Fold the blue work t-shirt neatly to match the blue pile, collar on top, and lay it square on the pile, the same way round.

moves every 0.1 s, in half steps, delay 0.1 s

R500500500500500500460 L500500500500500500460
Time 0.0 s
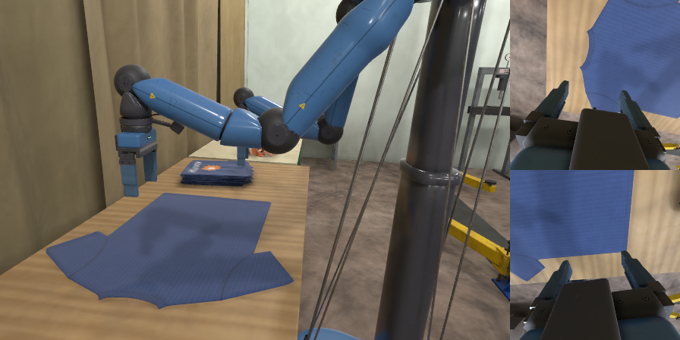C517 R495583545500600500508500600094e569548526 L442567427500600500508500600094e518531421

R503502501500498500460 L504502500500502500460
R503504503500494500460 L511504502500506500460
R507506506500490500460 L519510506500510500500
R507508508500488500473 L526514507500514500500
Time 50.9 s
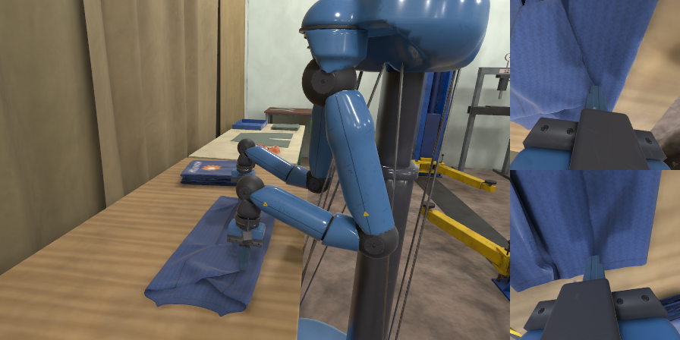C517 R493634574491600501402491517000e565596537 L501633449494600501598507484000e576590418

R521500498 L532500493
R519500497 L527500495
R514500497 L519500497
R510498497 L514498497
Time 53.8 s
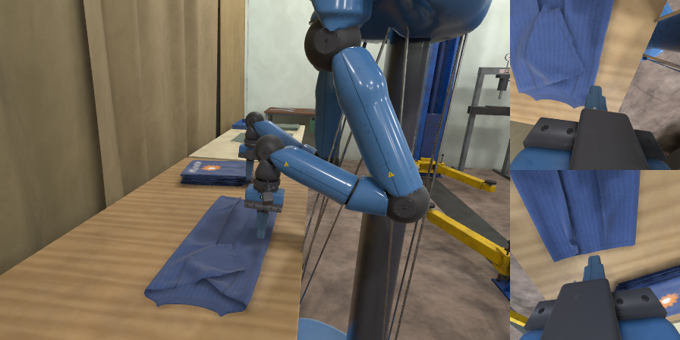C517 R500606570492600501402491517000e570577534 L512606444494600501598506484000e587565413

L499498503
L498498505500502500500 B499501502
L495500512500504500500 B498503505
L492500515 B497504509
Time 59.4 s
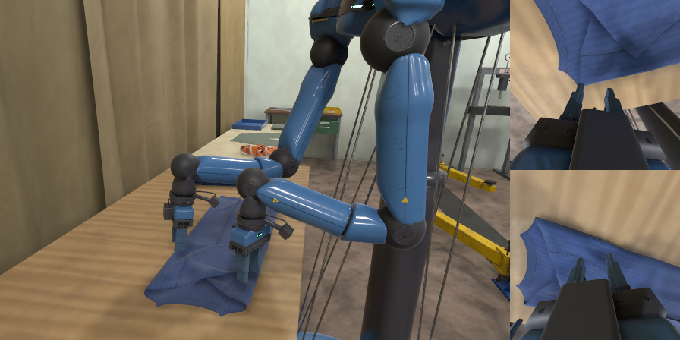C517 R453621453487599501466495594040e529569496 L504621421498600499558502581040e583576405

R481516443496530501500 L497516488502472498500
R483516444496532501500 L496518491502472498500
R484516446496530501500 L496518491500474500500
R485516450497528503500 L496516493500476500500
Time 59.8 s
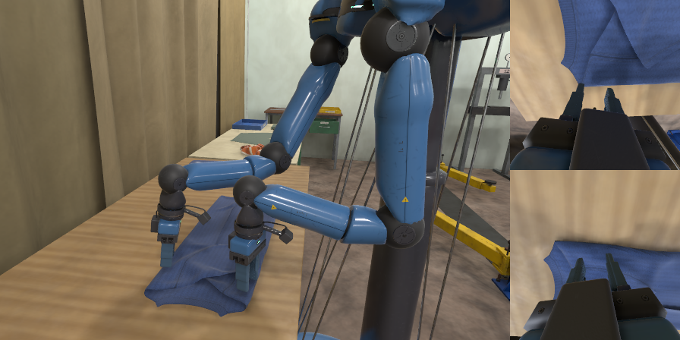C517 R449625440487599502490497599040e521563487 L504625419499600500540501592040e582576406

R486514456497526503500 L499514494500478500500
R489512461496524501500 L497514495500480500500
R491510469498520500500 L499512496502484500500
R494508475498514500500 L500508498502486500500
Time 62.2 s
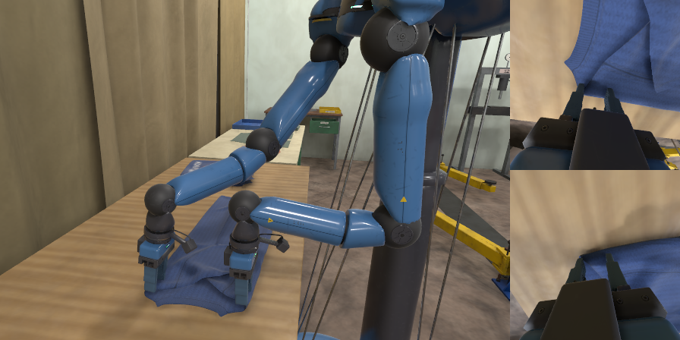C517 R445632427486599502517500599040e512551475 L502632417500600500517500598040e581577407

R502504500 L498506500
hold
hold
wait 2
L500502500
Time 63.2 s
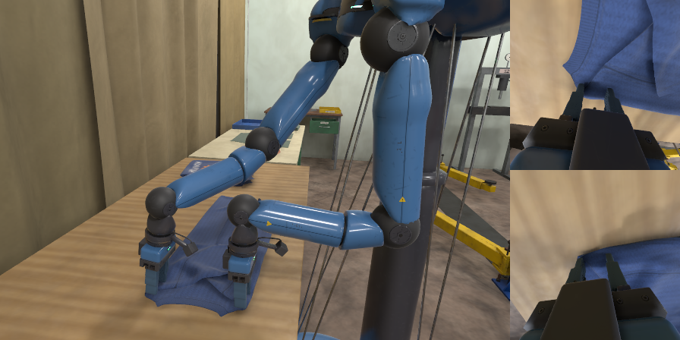C517 R445634427486599503517499599040e511550474 L501635417500600500517500599040e580577407

R498502498 L500508500
L500508500
R500502500 L502508500498500498500
R500504500
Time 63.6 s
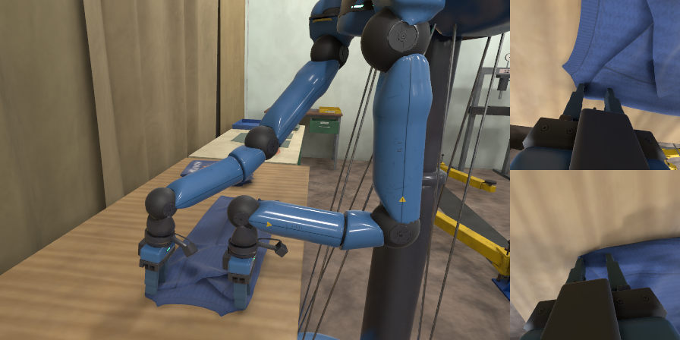C517 R445634427486599503517499599040e511549474 L501635417500600500517500599040e580577407

hold
R498502500
R498502500 L500506500
hold
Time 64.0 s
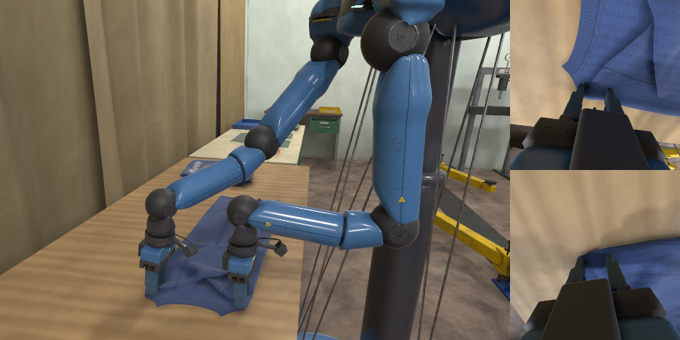C517 R445635427486599503517499599040e511549474 L501635417500600500517500598040e580577407

hold
R500504500
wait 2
R498504500
R498506500500500500494 L500506500500500500495
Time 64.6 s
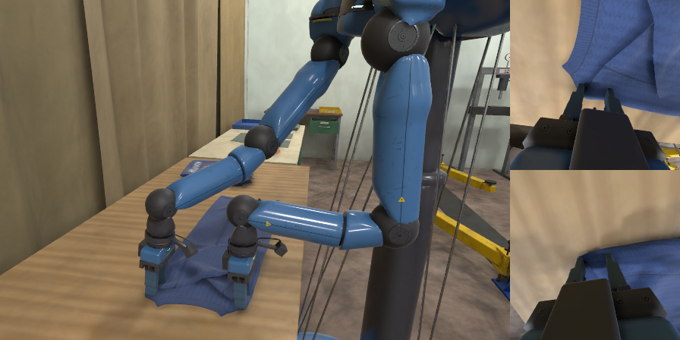C517 R445635427486599503517499599040e510549473 L501635417500600500517500598040e580577407

R500506502 L500506502
R501504504500500500490 L501506504500500500490
R499504506500500500490 L501506506498500500490
R500506508500500500490 L501506506498500500490
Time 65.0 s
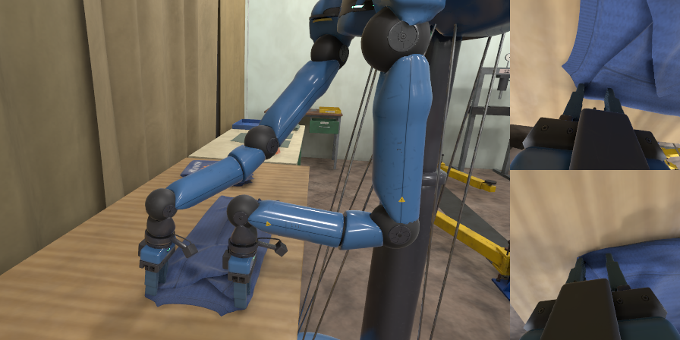C517 R445635427486599503517499598033e510549473 L501635418500600500517500598036e580577407

R501506506498500500497 L501506504500500500497
R501504506498500500492 L501506504500500500492
R501506506 L501506504
R501506504500500500497 L501506504500500500497
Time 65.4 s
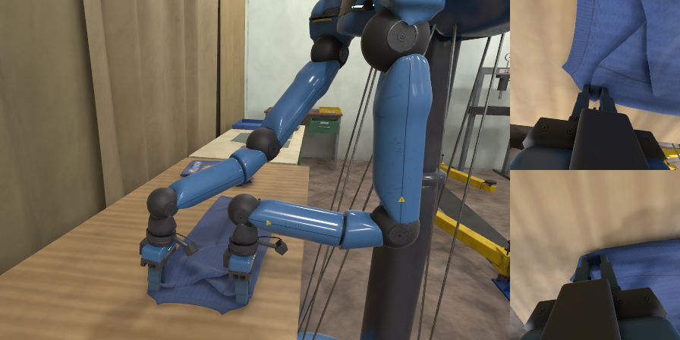C517 R445635429486599502517500598022e512551475 L501635419500600500517500599022e580577407

R501506506 L503506503
R501506506500500500495 L503508503500500500494
R501506506 L501506506
R501506506500500500496 L501506506500500498496
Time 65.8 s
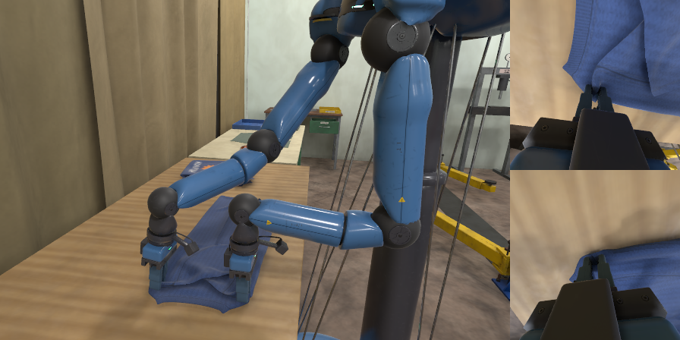C517 R446635429486599503517500598015e512552476 L502635420500600500517500599015e580577406

R501506506
R501506506500500498497 L501506504500500500497
R502506508 L501506506
R502506508502500500497 L501506506500500500497
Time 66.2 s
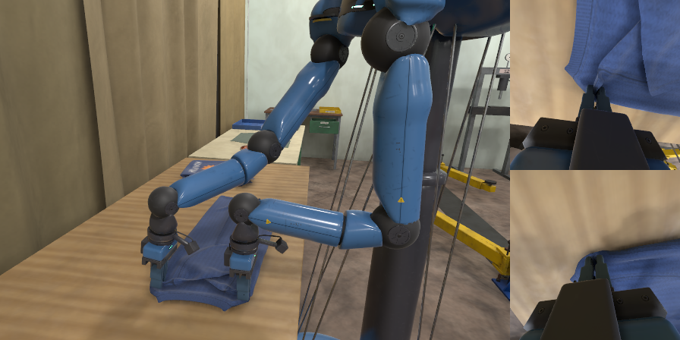C517 R446635430486599502518500598009e513553477 L502635421500600500517500599009e580577406

R501508506 L501506506
R501508504
R501506504
L502506502
R501506504500500500490
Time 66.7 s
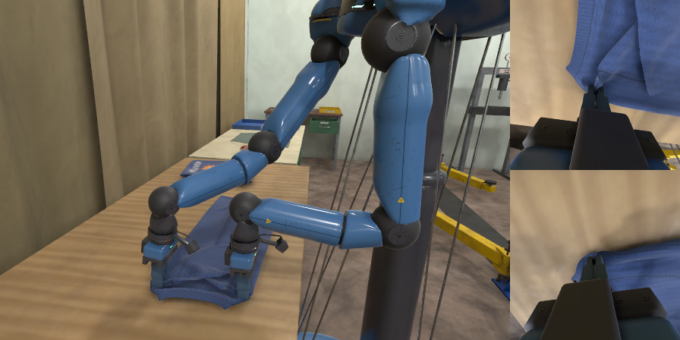C517 R446635431486599503518500598005e513553477 L502635422500600500517500599006e580577406

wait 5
L502508502
hold
hold
L500506500
hold
hold
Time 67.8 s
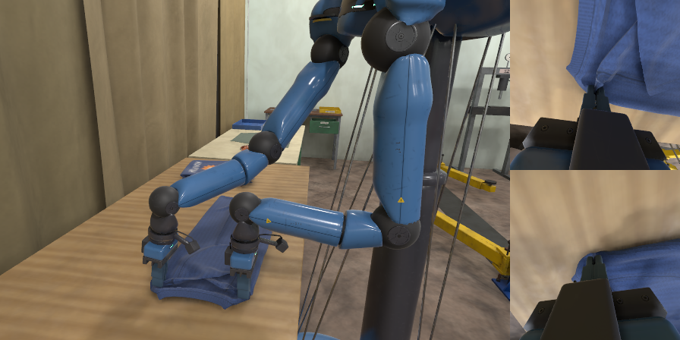C517 R446635431486599503518500598004e513554478 L502635422500600500517500599006e580577406

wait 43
R501500504498498500500 L502502502498500500500
R501492504494498501500 L503494503496500501500
R501484506488500501500 L501486506492500500500
R500476508486500501500 L502476508490500500500
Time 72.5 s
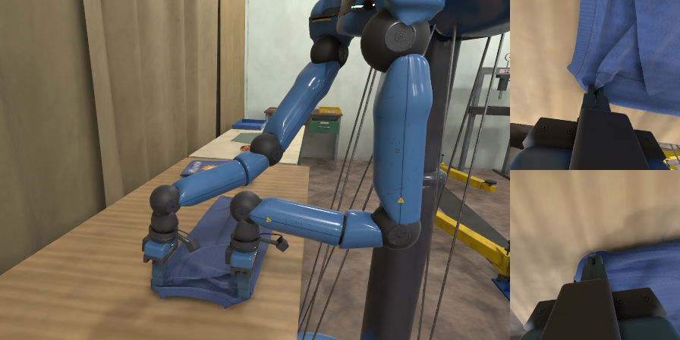C517 R446634432486599501517502599004e515556479 L502634422500600499517501599006e580577406

R501472514484500504500 L503470512488500503500
R504470516482500504500 L503470514488500503500
R504472518482500502500 L504472516488500503500
R502474516484500502500 L504476518488500501500
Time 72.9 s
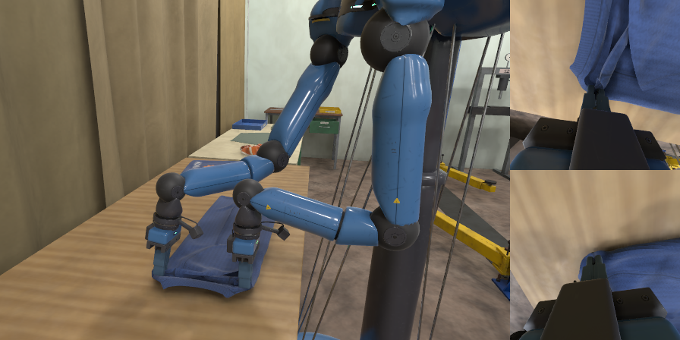C517 R446628434484598489517514598003e520563487 L502628424498599490517510598006e579577405

R500478518484500504500 L502478520488500501500
R501482520482500504500 L503480522488500501500
R503484522482500502500 L505484521488500503500
R503486522484500502500 L505486521488500503490
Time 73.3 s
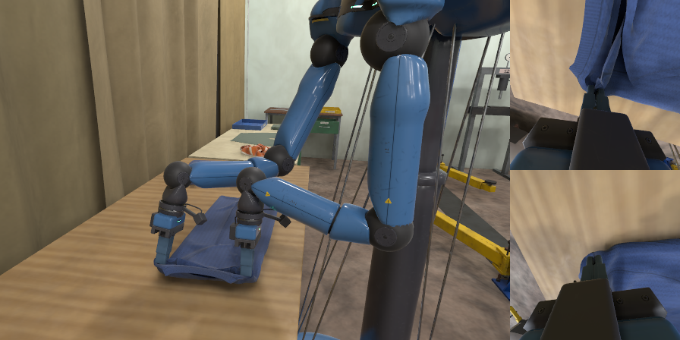C517 R446623438482595476516527595003e525567494 L503623429497598481517520597006e576577405

R503490522484500504500 L505490521488500501500
R502494520484500504500 L504494520490500500500
R502498516488500503500 L502496516492500502500
R500500510492500502500 L500498510494500501500
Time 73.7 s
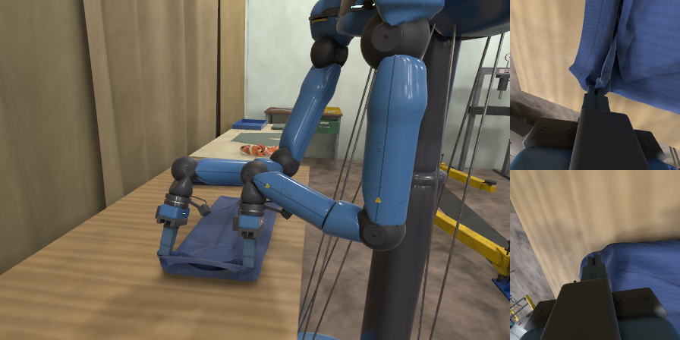C517 R447621443480591465515539591003e530571500 L504621433495596472517528594005e572577406

R501500504 L503500503
hold
hold
L500500500
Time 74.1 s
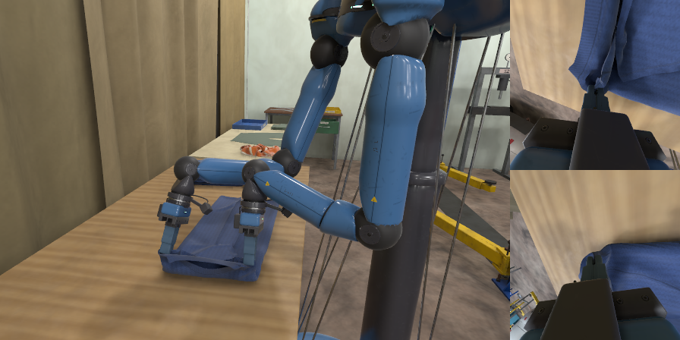C517 R447621444479590461515542590003e531571502 L504621435495595470516531594005e571577406

hold
B499497500
B498492500
B497486500
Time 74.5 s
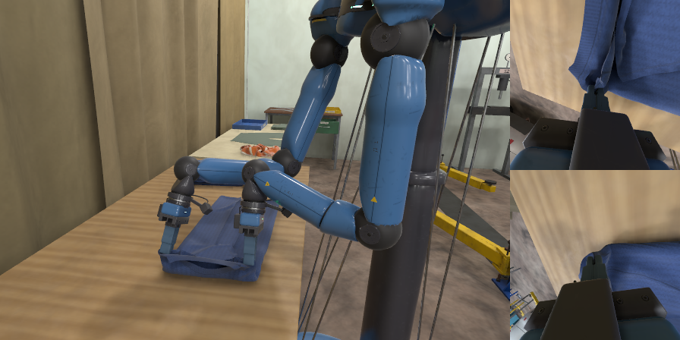C517 R447621445479590462515542590003e531571502 L504621435495595470516531594005e571577406

B495481500
B494476500
B493471500
B492466500
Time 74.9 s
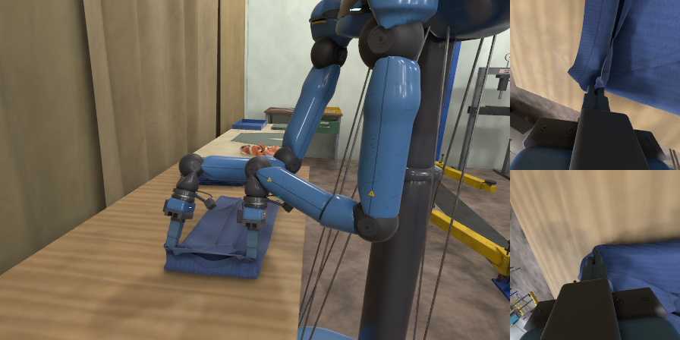C517 R449621454479590462515542590003e533571510 L506621445495595470516531594005e573577415

B490461500
B489458500
B489455500
B488452500
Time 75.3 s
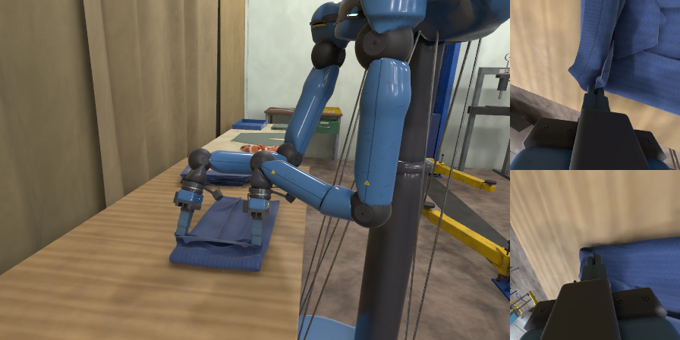C517 R453621472479590462515542590003e536571527 L509621463495595470516531594005e576577432

B487449500
B487447500
B487446500
B486445500
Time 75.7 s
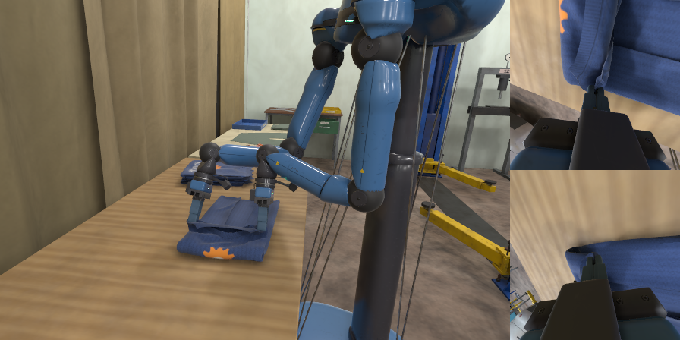C517 R457621495479590462515542590003e540571550 L514621486495595470516531594005e580577454

B486445500
B486446500
B487447500
B487449500
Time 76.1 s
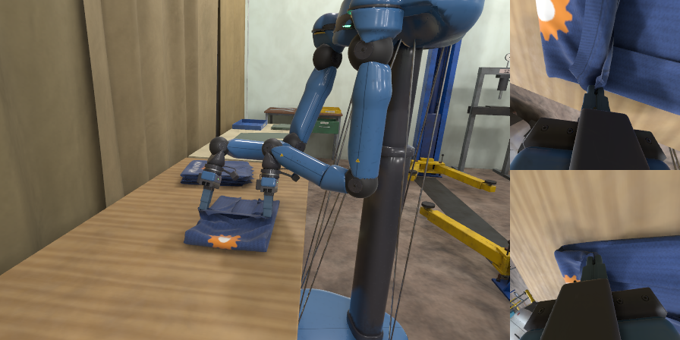C517 R462621520479590461515542590003e545571575 L518621511495595470516531594005e585577479

B488451500
B488454500
B489456500
B490460500
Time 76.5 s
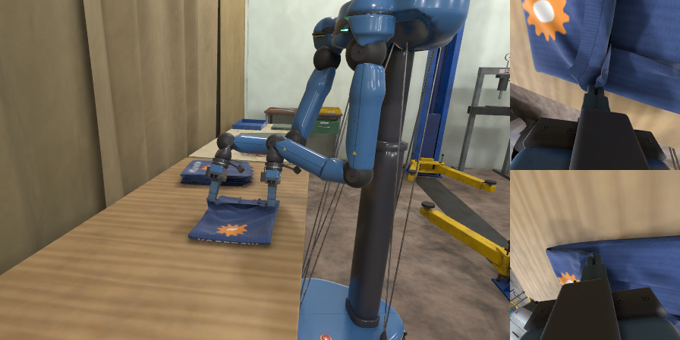C517 R466621542479590461515542590003e549571597 L522621532495595470516531594005e589577501

B492465500
B492469500
B493474500
B495479500
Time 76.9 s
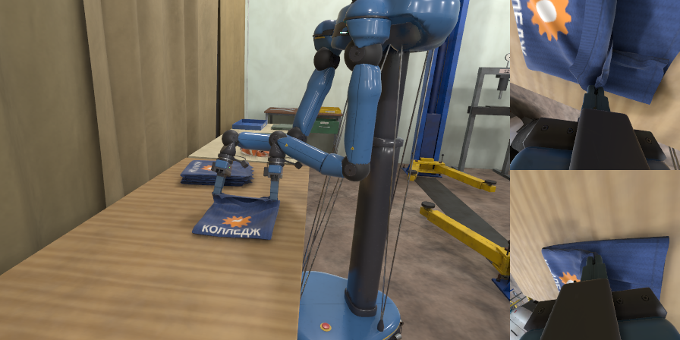C517 R469621557479590461515542590003e552571613 L525621548495595470516531594005e592577517

B497484500
B497490500
hold
hold
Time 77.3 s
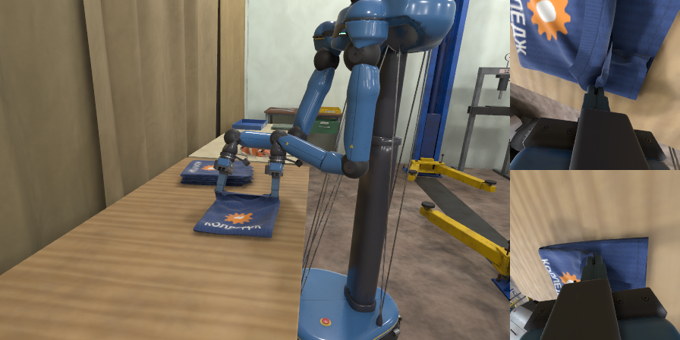C517 R470621564479590461515542590003e554571620 L527621554495595469516531594005e593577525

hold
hold
hold
hold
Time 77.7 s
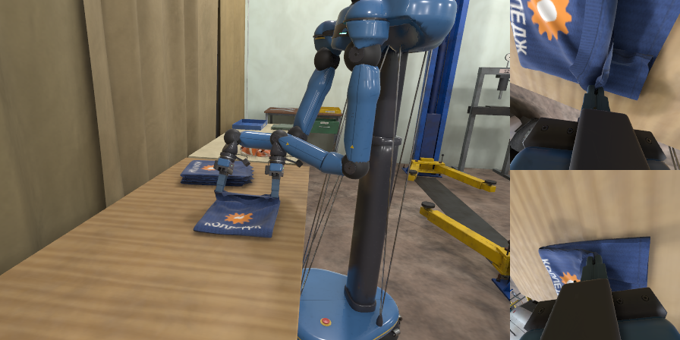C517 R470621563479590462515542590003e554571620 L527621553495595470516531594005e593577525

R501500504 L501500504
R501502504498500500500 L501502504498500500500
R500504508496500501500 L501504504496500501500
R501506512494500501500 L499506506496500501500
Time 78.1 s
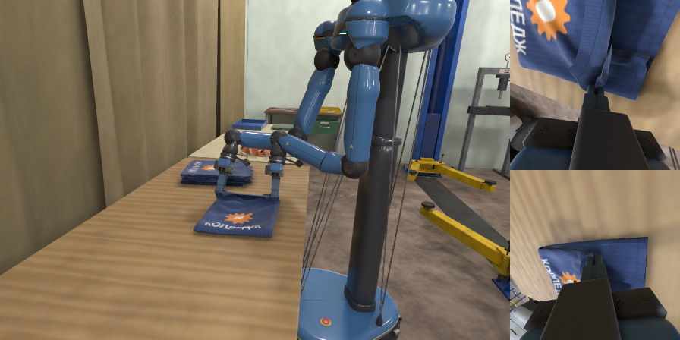C517 R470621564479590461515543589003e554571621 L527621554494595469516532593005e593577525

R501508514494500501500 L500508510494500501500
R499510515494500501500 L500510510492500502500
R499510515492502502500 L500510510494500501500
R499510515492502502500 L500510510494500499500
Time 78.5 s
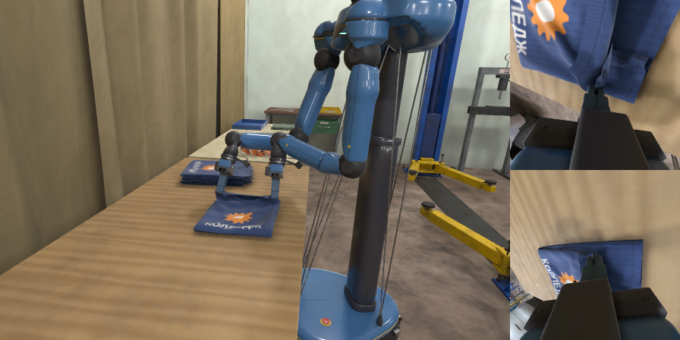C517 R470623567478588457515547587003e556572623 L526623556493593464516536592005e592578526

R502512516494500501500 L500510508494500499500
R502512516494500501500 L500512508494500501500
R499512515494500501500 L500512510494500501500
R500512516494500501500 L501512512494500501500
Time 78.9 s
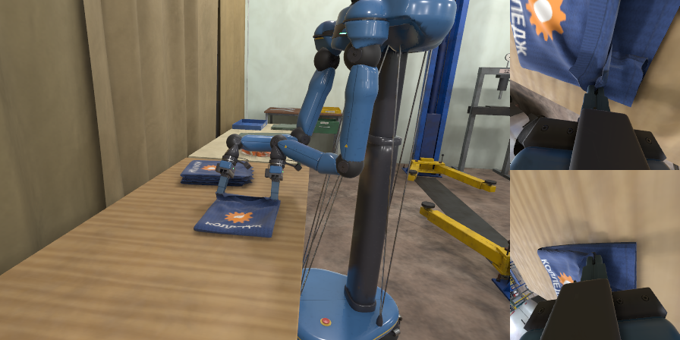C517 R470626570477585453514551585003e558573625 L526626558493591460516540590005e590578528

R500512516494500501500 L500512510494500501500
R499512515494502501500 L500512510494500501500
R501510514494502501500 L500510510494500501500
R501510512494500501500 L500510508496500501500
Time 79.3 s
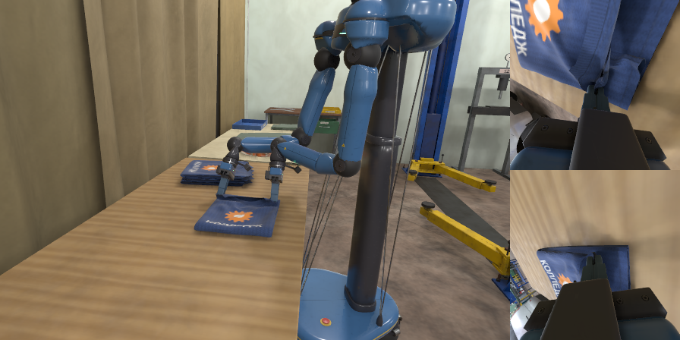C517 R470628574476583449515555582003e559574627 L526629560492589456516545588005e588577530

R500508508 L501508506496500501500
R499506506498500500500 L501506504
R499502504498500500500
hold
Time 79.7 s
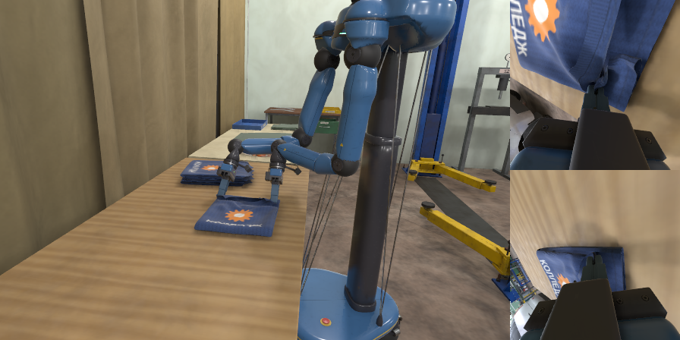C517 R470630575476581447514557581003e560574628 L526630562491588454515547587005e587577531

hold
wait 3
R501498504 L500502502
R500500510 L501502506
R502500516 L502500510502498498500
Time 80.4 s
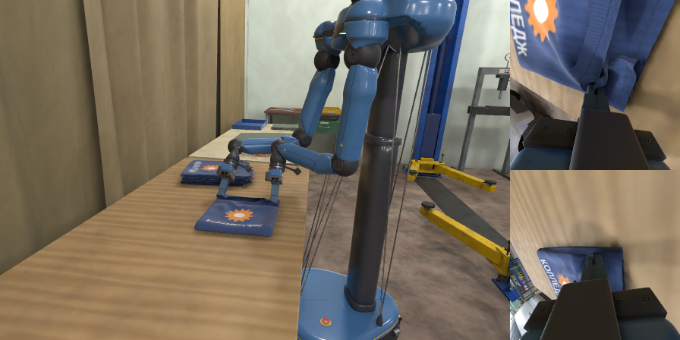C517 R470630576476581446514557581003e560574629 L526630562491588454515547587005e587577531

R504500518 L503500512
R504500520 L503500512502500500500
R502502520 L503502514502500500500
R502500518 L503502514
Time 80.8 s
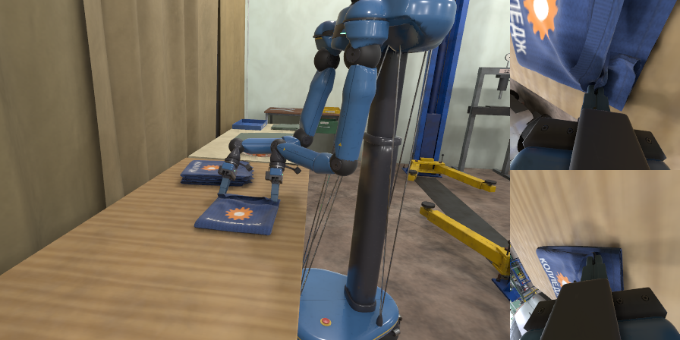C517 R471630580476581446514557581003e562575630 L527630564492589455515546588005e586577532

R502500518 L503500512504500499500
R502500516 L502500510
R503500512 L503502505
R501500506
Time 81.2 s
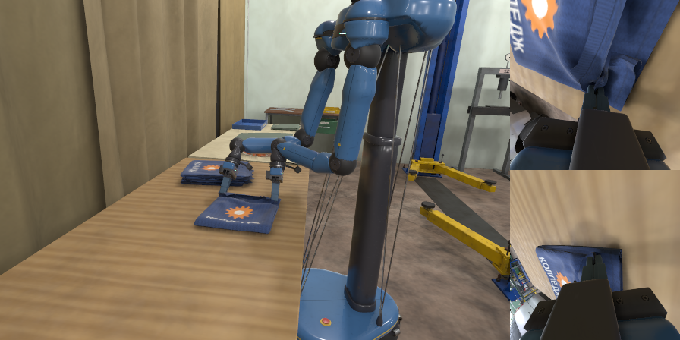C517 R471630583476581446514557581003e563575631 L527630567492590456516544588005e585577533

L500500502
hold
hold
R498500502511500495510 L500502502510498498510
R499502506521500491513 L501504504521498495511
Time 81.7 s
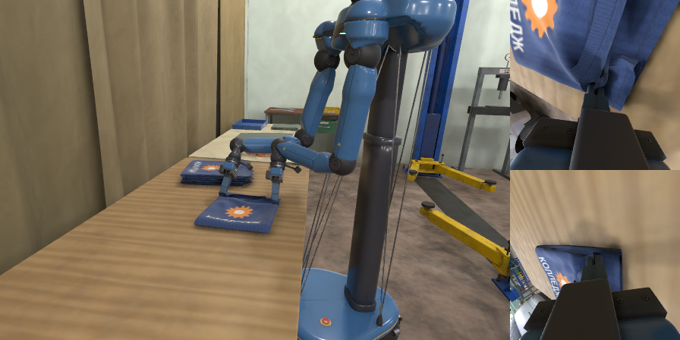C517 R472630584477582447514556581003e563575631 L527630567493590457516543589005e585577533

R501504504527498492500 L503506503527500494500
R501506504531498491518 L503506505528500496516
R501504506533498491500 L501506506530500495500
R501504506533498491505 L499504506530500495505
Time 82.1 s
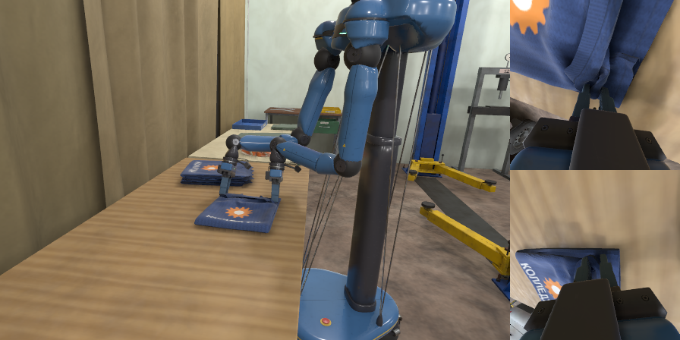C517 R471631585483592466517537591021e559574628 L528632568496597476517524596021e588578529

R501504506529500491500 L501504504526500496500
R501502506525500492500 L501504504523500495500
R501502504521498493500 L501504504520500496500
R501502504515498494500 L501502506514500499500
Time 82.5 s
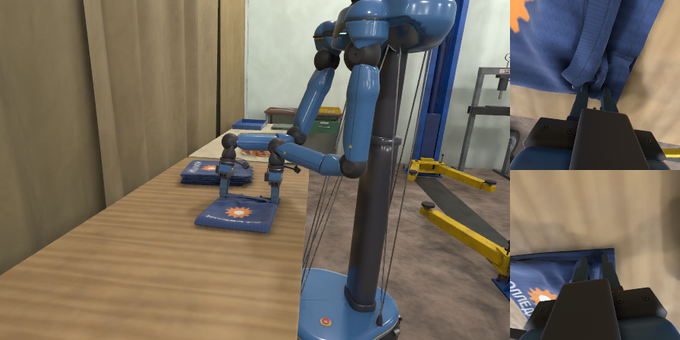C517 R472632586490598486517516597026e553572624 L528632569500600496517504598026e592577526

R504502509507500496500 L499502515
R506500519 L499502523
R507500523 L500500529
R507502523 L500500529
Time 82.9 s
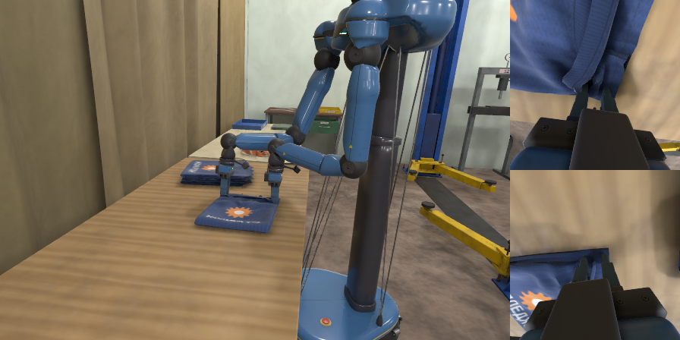C517 R473632589492599491518511598026e552571623 L528633573500600500517500599026e592577526

R507500523 L500500527
R507500523 L500500529
R509500521 L498500529
R509500521 L498500527
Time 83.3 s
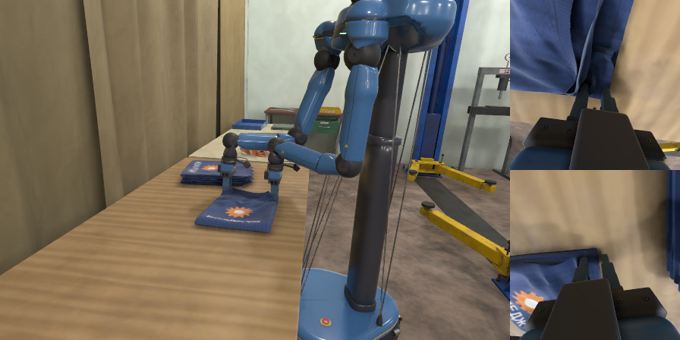C517 R474632594492599491517511598026e555572625 L528633579500600500517500599026e589578528

R507500523 L500500527
R507500523 L500500529
R507500523 L500500529
R507498523 L498498527
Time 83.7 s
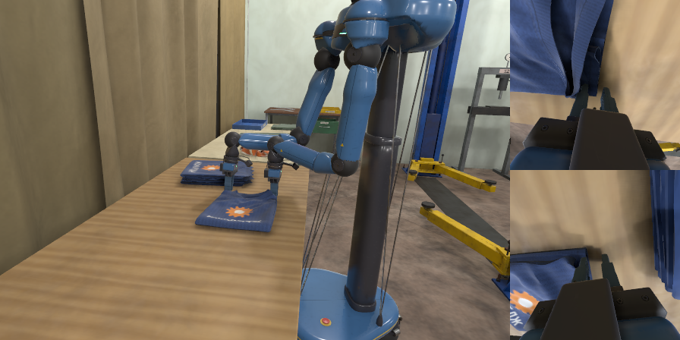C517 R476632599492599491517511598026e557573627 L528633585500600500517500599026e586577531

R504490520 L499490523
R504482518 L502482518
R503476514 L503474514
R502472510 L502472510
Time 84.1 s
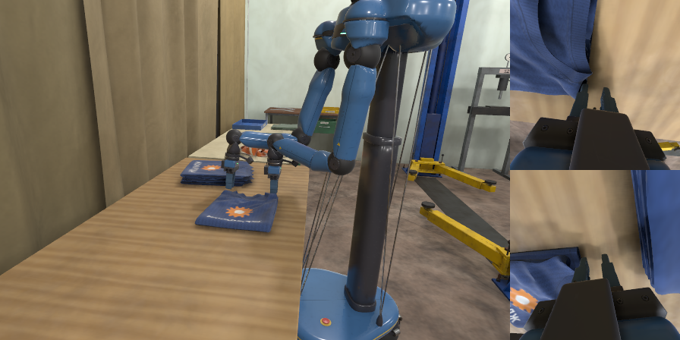C517 R477630604492599490517511598026e559574629 L528630590500600500517500599026e584577533

R501474506 L501474506
R501478504 L503480503
R500488502 L500488502
R500496500 L500496500
